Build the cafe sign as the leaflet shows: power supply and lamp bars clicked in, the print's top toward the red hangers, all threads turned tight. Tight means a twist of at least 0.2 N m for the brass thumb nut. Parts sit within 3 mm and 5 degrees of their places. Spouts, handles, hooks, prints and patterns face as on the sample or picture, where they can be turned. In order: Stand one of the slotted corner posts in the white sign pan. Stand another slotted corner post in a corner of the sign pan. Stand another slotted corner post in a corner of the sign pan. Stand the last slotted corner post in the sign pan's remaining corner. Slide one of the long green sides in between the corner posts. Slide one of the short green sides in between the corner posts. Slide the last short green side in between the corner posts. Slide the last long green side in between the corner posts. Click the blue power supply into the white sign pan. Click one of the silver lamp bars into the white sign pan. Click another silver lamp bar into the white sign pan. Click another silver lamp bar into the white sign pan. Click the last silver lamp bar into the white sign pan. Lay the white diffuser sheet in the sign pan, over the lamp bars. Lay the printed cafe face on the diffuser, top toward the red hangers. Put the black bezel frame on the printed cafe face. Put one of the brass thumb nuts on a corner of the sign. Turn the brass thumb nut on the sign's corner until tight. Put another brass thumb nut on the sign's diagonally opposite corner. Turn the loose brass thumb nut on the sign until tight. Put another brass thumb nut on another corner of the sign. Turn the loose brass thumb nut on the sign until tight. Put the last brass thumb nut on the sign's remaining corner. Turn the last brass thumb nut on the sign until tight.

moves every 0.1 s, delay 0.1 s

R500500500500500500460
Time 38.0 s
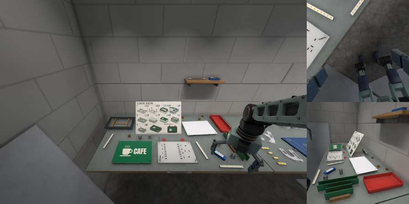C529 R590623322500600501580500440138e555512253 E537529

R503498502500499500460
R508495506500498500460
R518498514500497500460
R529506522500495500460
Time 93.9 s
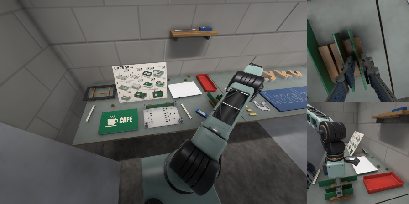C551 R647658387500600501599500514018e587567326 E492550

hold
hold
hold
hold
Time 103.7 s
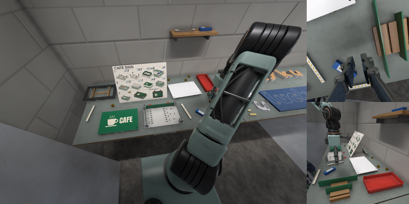C551 R610640379499600500599501515018e567529316 E492550

R553507511
R549510511
R541512509
R526513506501500498500
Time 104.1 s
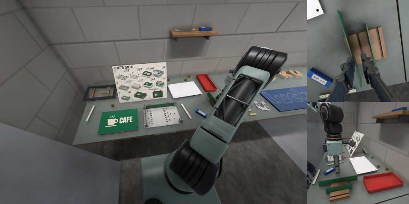C551 R632643384498600500599502514018e579545321 E492550

R512512503
R503506502
R501502501
hold
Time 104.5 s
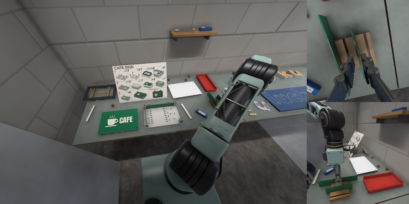C551 R640648386500600500599500514018e584554323 E492550

hold
R500505501
R500511501
R500517501
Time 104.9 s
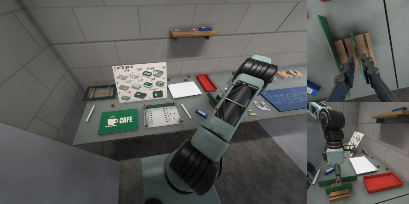C551 R640649386500600501599500514018e584554323 E492550

R500518500
R500516500
R500512500
hold
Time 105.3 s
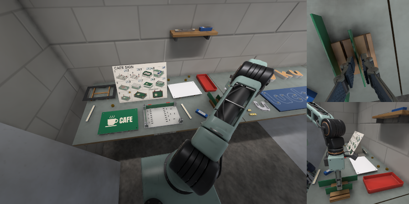C551 R640656386500600501599500514018e584557324 E492550

hold
R500500500
R500500500500500500482
hold
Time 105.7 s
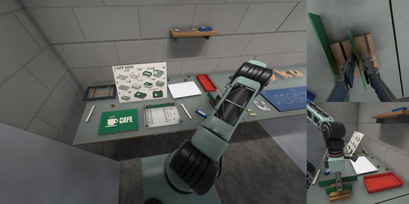C551 R640657386500600501599500514018e585558324 E492550

hold
hold
hold
hold
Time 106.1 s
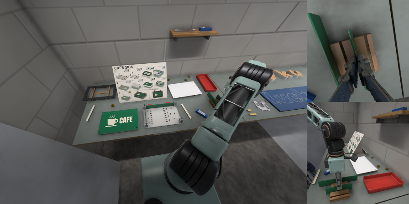C551 R640657386500600501599500514003e585558324 E492550

hold
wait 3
R500496500
R500491500
R500485500
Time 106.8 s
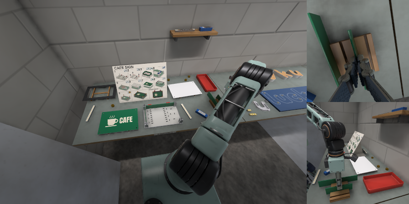C551 R640657386500600501599500514002e585557324 E492550

R499480499
R492473498
R482468496
R467470493
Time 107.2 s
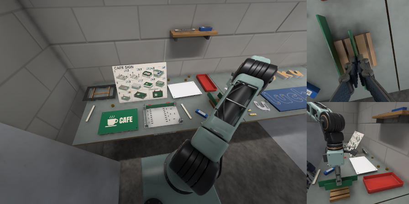C551 R638649385500600501599500514002e583552323 E492550

R456476489
R449482487
R447486487
R447490487
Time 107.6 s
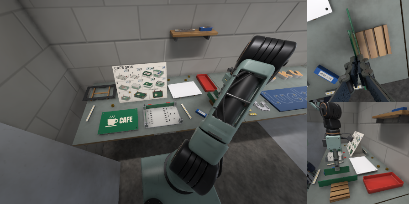C551 R621638381501600501599499514002e571533317 E492550

R447492487
R446494486
R446496486
R446497487
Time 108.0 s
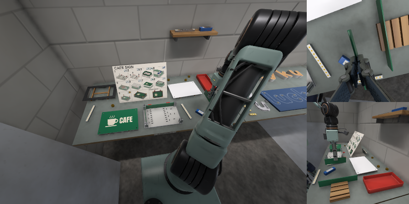C551 R598634375501600501599499514002e558520311 E492550

R447498487
R446500487
R447502487
R447504487
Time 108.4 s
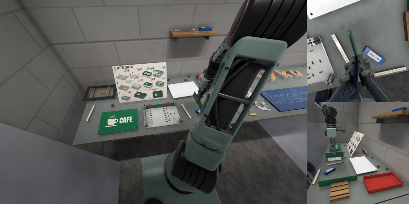C551 R575634369501600501599499514002e547512304 E492550

R447506487
R452508488
R459510490
R473511493
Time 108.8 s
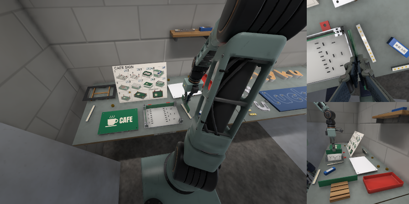C551 R552636363501600501599499514002e538508300 E492550

R486510496
R495506499
hold
hold
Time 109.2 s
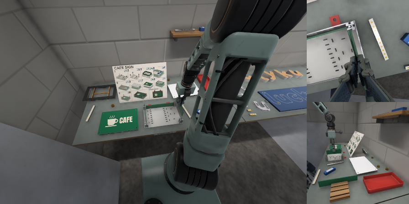C551 R544640361500600501599500514002e536508300 E492550

hold
R500508500
R500516500
R500517500
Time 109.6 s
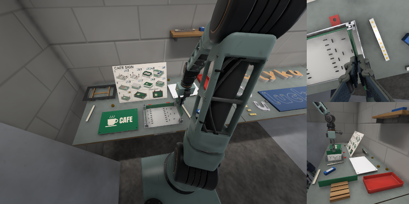C551 R544643361500600500599500514002e536509301 E492550

R500513500
R500509500
R500506500
hold
